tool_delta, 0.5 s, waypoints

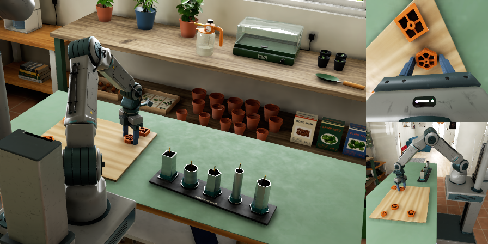R -158 1022 1659, -1 100 1, 64 1 -77, 63. Base. Camera 1047, 3 49 87, 100 -6 0

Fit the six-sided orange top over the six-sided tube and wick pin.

R500500499499500501478 B500500500
